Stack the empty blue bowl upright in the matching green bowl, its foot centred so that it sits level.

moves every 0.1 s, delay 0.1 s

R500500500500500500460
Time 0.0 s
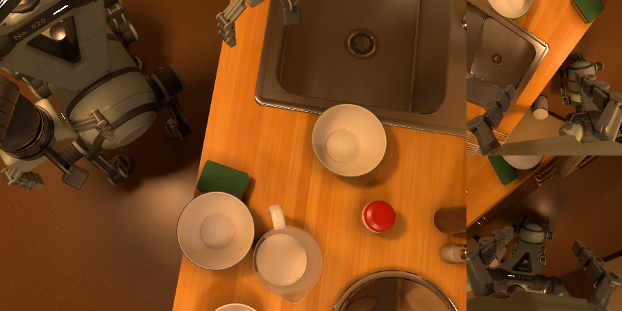C578 R435671287500600500419500442116e356634307 L509671345500600500419500442116e490646420

R505503493498499497460e498504492
R513509482496498493460e494510480
R519514472494498489500e491515473
R523517467493498485500
R525518467492497484460e487516476
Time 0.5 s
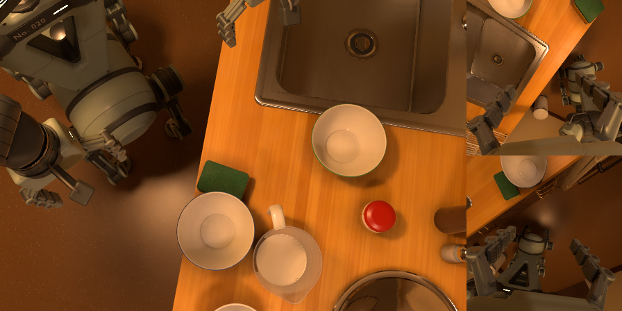C578 R441675278512599494421506440104e354638300 L509671345500600500419500442116e490646420

R525518467491497484460e488517475
R526520466492498484461e488516479
R526521467492498484500
R526523469491497484500
R526524471491497484500
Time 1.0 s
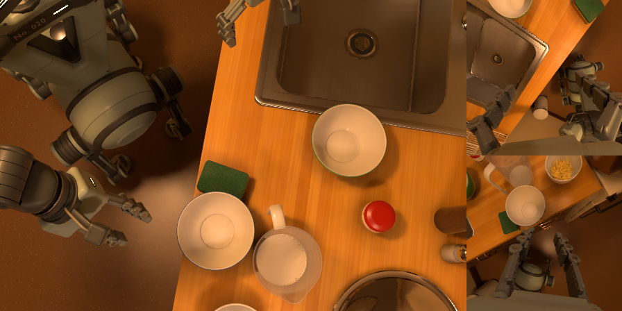C578 R456686260541589480427519434044e349647288 L509671345500600500419500442116e490646420

R525527474492497485500
R523528478492497485500e494513488
R520527484493498487500
R516525491494498489500
R510517497496499492500
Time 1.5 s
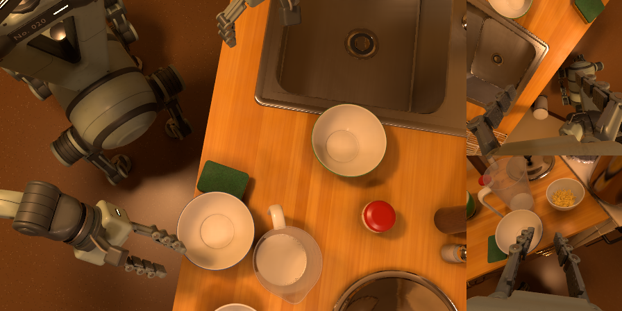C578 R468701248563572472437527427044e345655280 L509671345500600500419500442116e490646420

R504508499
hold
hold
R500502500
R504509500
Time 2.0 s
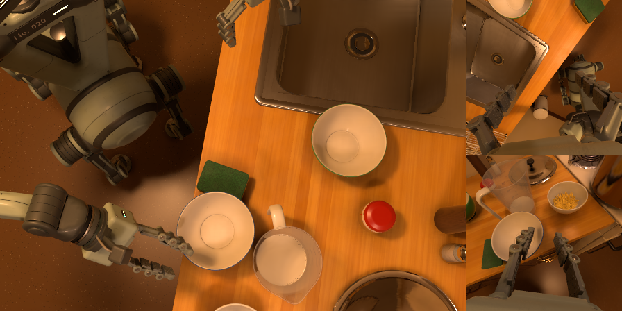C578 R470704248567568470439528426044e345656279 L509671345500600500419500442116e490646420

R509517500
R511521500
R510521500
R508517500
R505512500
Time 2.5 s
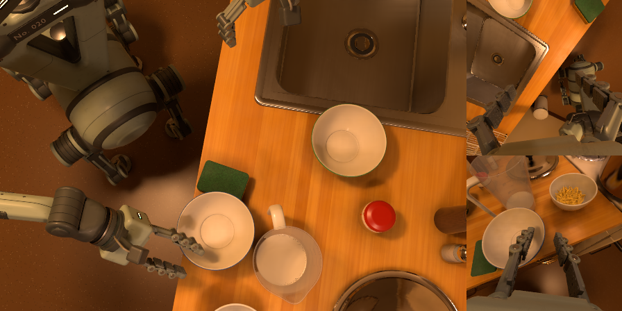C578 R475714248567568470439528426044e350658278 L509671345500600500419500442116e490646420

R503506500
hold
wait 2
R499500500500499500460
R499500500500499500460
R500500500500500500460
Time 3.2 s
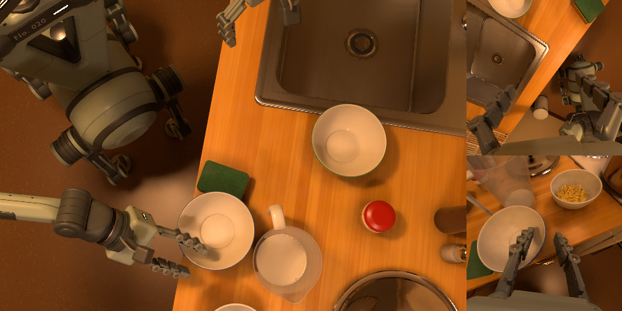C578 R476716248567568471439528426044e351658277 L509671345500600500419500442116e490646420

R501500500500500500460
R500500500500500500467
hold
hold
R500500500
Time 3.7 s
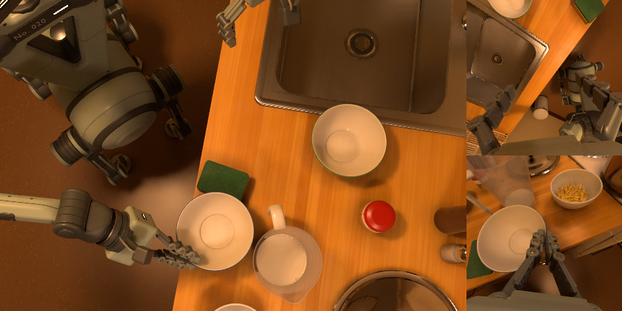C578 R476716248567568471439528426004e351659277 L509671345500600500419500442116e490646420

R500494501
R499484502
R499472504
R498464506
R499459511
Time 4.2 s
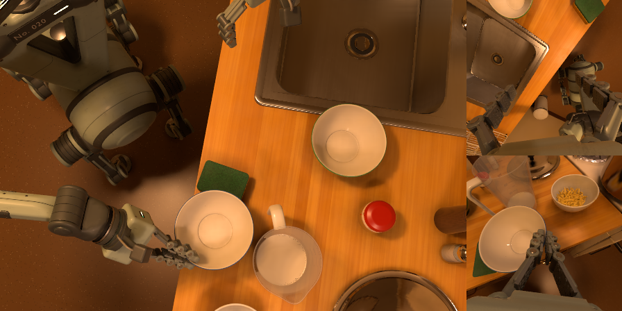C578 R475710248567568470439527426004e351657278 L509671345500600500419500442116e490646420

R501455517
R504458526e502482515
R508467535
R513477541
R518487543
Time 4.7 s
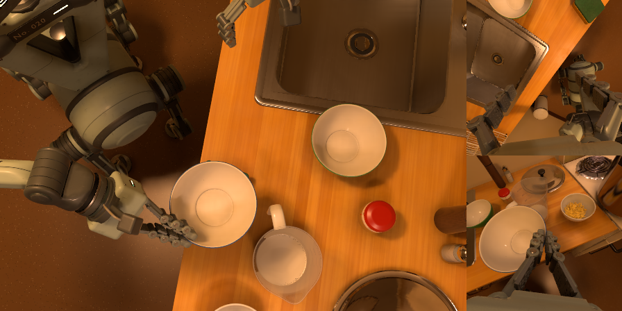C578 R477688260567568470439527426004e351649285 L509670345500600500419500442116e490646420

R526492541e524487520
R532495537e532490521
R538497532e537495519
R541498527
R544500523
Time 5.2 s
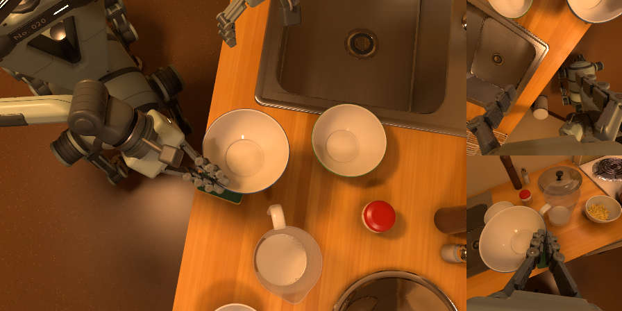C578 R492684282566568470439527426004e366643296 L509671345500600500419500442116e489646420

R546502519
R547505515
R547508512
R545510508e543520516
R540512505
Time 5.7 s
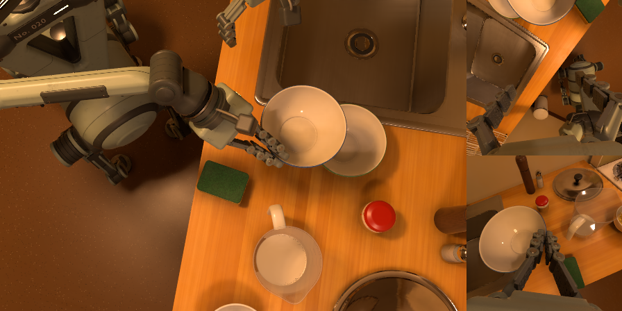C578 R518687292566569470439527426004e392650305 L509671345500600500419500442116e489646420

R534511502
R527510500
R518506498
hold
R500498498
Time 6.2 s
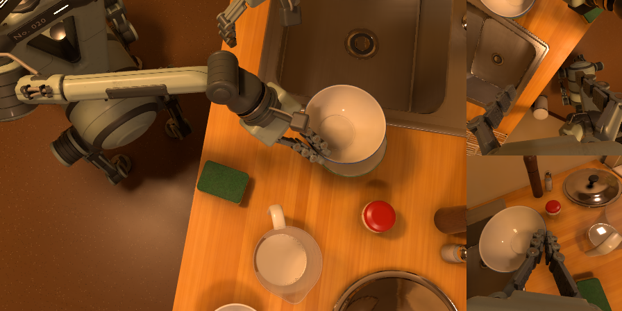C578 R535693294567569471439527426004e409662312 L509671345500600500419500442116e490646420

R499498499
hold
hold
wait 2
R500498499
hold
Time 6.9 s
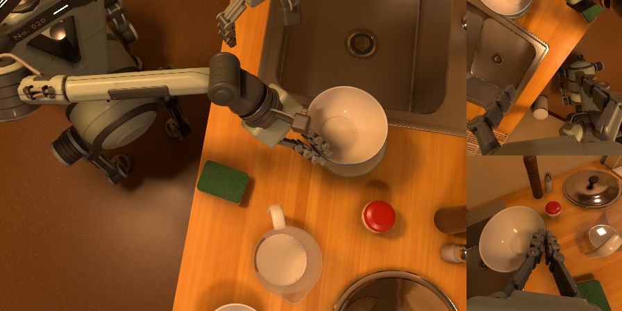C578 R535693294567568470439527426004e410662312 L509671345500600500419500442116e490646420

R500499500501500499500
hold
R500500500
R504506499501500499500
R509513499
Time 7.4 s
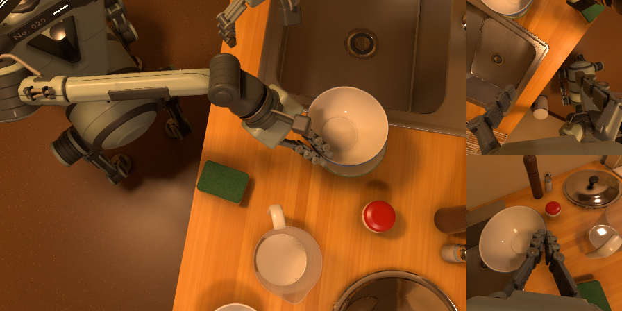C578 R535693293567568471439528426004e410663312 L509671345500600500419500442116e490646420

R512521498502500498500
R511524498502500498500
R508523499502500499500
R505519500
R502514500501500499500
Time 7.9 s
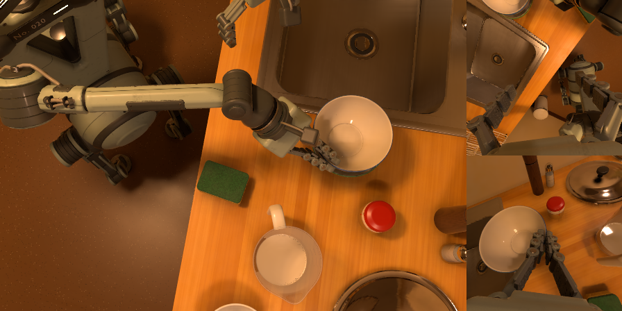C578 R541704292568568472439531427004e414669311 L509671345500600500419500442116e490646420

R500510500
R499506499
R500504500
hold
hold
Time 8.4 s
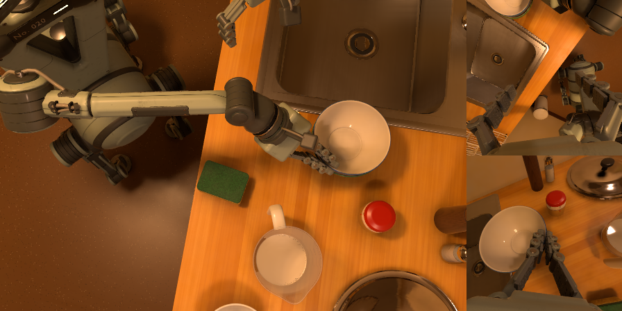C578 R541710292568567472440531427004e414671310 L508670345500600500419500442116e490646420

hold
R500500500
hold
hold
hold
R500500500500500500526
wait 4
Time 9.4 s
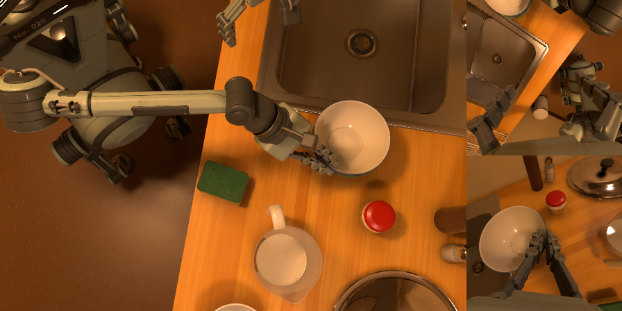C578 R541710292568568472440531427010e414671310 L509671345500600500419500442116e490646420

hold
hold
hold
R499497500
R495489500
R491480500
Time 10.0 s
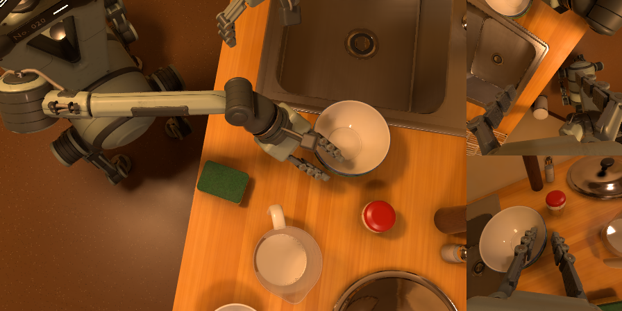C578 R541709292568568472440531427032e414671310 L509671345500600500419500442116e490646420

R488472500
R487467499
R488465499
R489465499
R490468499
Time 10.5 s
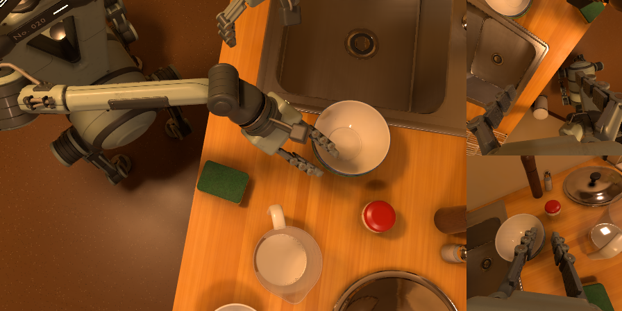C578 R535694292568567472440531427032e408663309 L509671345500600500419500442116e490646420

R493476499
R497488499
hold
hold
hold
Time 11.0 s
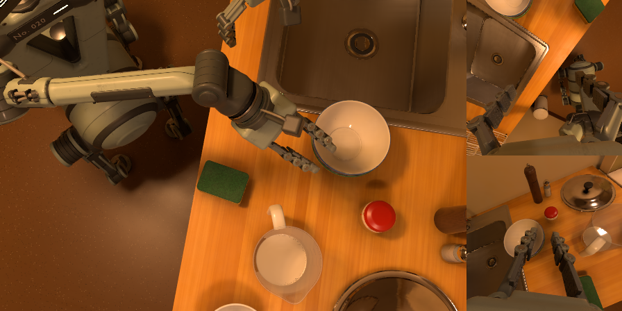C578 R532684291568568472440531427032e407660310 L509671345500600500419500442116e490646420

hold
R500501501
hold
hold
hold
hold
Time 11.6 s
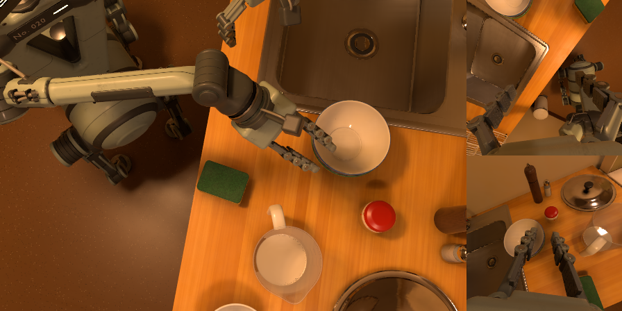C578 R532684292568568472440531427032e407660310 L509671345500600500419500442116e490646420

hold
hold
hold
hold
hold
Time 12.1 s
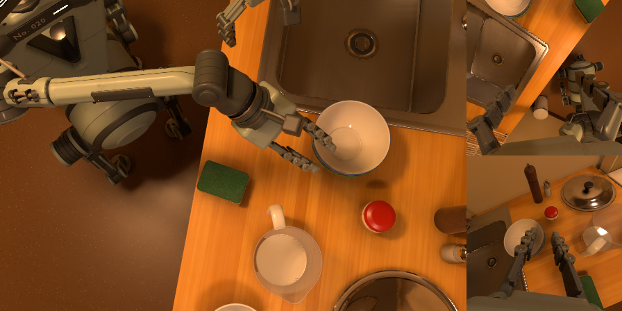C578 R532684292568568472440531427032e406660310 L509671345500600500419500442116e490646420

done
